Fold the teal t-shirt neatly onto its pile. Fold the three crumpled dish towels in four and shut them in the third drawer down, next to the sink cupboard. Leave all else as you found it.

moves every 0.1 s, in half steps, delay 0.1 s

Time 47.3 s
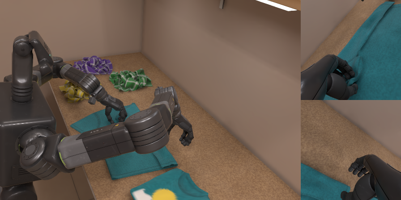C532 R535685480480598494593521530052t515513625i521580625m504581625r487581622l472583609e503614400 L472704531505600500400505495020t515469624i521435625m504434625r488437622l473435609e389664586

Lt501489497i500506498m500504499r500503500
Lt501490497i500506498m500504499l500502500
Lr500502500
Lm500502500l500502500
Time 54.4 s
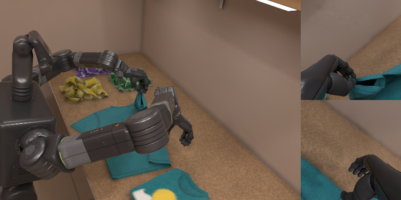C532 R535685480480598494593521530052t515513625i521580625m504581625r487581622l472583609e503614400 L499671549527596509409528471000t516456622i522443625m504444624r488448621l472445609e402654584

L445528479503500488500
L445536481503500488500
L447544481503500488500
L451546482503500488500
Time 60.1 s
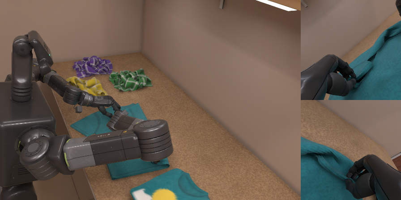C532 R512704474514599501599486509004t516542621i521559624m504564624r488561622l472563609e508626405 L470701539549587509415550485000t516456622i522443625m504444624r488448621l472445609e368668586

R500500498t500503500i500497500m500498500r500498500l500498500
R500500498i500497499m500498499r500498500l500498500
Rt500504499i500496499m500497500r500498500l500498500
R500498498r500498500l500498500
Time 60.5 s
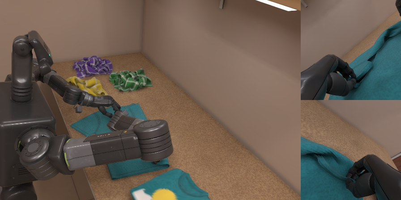C532 R512704474514599501599486509001t516543621i521558624m504562624r488559622l472561609e508626405 L470701539549587509415550485000t516456622i522443625m504444624r488448621l472445609e368668586

R502498498m500498500r500498500
Rt500505499i499495499r500498500l500498500
hold
Rt500505498m500498499r500499500
Rt500506498i500494498m500498500r500499500l500499500
Rr500499500
hold
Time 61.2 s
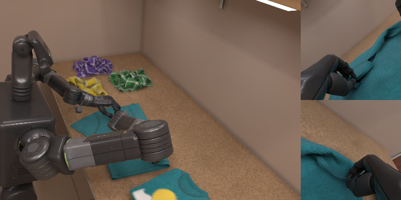C532 R513704474514599501599486509000t516544622i521557625m504558624r488555622l472557609e508626405 L470701539549587509415550485000t516456622i522443625m504444624r488448621l472445609e368668586

Ri500493498m500498500r500499500l501499500
Rt501506498
Rt501507498r500499500l500499500
Rm500498499r500499500l500499500
Rt500508497i499492497r500499500l500499500
Rr500499500l500499500
R504486498
R508472496
R510470494502496494500
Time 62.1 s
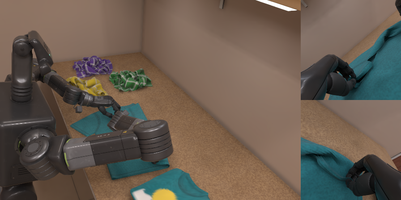C532 R513703474514599501599486509000t516544622i521557625m504557624r488553622l472555609e508626405 L470701539549587509415550485000t516456622i522443625m504444624r488448621l472445609e368668586

R512476491502492490500
R516482491501490488500
R518484493501490488500
R514490491502490490500
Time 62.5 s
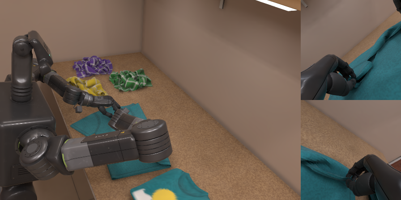C532 R516698473519598503597480514000t516544622i521557625m504557624r488553622l472555609e507623400 L470701539549587509415550485000t516456622i522443625m504444624r488448621l472445609e368668586

R510494494502492492500
R506496496502496494500
hold
hold
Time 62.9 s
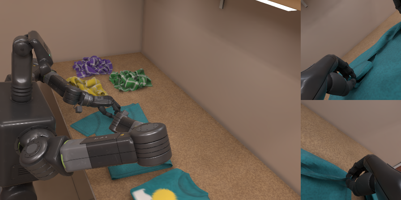C532 R519697472525597505595474519000t516544622i521557625m504557624r488553622l472555609e506623397 L470701538549587509415550485000t516456622i522443625m504444624r488448621l472445609e368668586

hold
R516492495500498500500
R536486492500496500500
R544484490502494500500
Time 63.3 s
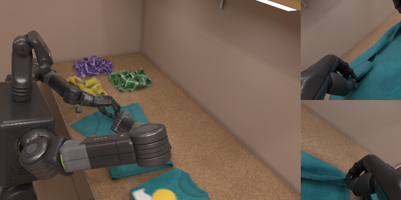C532 R522696472525597505594474520000t516544622i521557625m504557624r488553622l472555609e506623396 L470701539549587509415550485000t516456622i522443625m504444624r488448621l472445609e368668586

R540484490502492500500
R537484488500492500500
R533486488500492500500
R528488491500492500500
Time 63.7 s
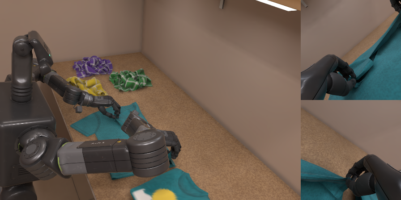C532 R531693470525597506593474525000t516544622i521557625m504557624r488553622l472555609e504623388 L470701538549587509415550485000t516456622i522443625m504444624r488448621l472445609e368668586

R518492491500492498500
R506498490502494492500
R492504490505498488500
R483508489505500486500e506524490
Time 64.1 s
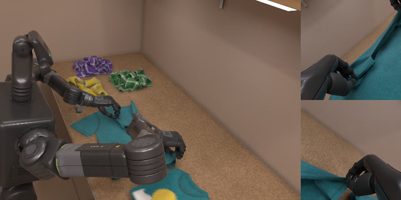C532 R534692468528596509591471530000t516544622i521557625m504557624r488553622l472555609e503624383 L470701538549587509415550485000t516456622i522443625m504444624r488448621l472445609e368668586

R479510487505500486500e506524492
R477514487505500486500e504516504
R476520491503500488500e507504514
R476522493504500490500e507498520
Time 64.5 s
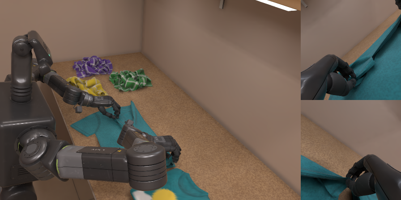C532 R530696466538592512587460528000t516544622i521557625m504557624r488553622l472555609e504628382 L470702538549587509415550485000t516456622i522443625m504444624r488448621l472445609e368668586

R476520495504500492500
R476528493502500492500
R478524495502500492500
R488514497
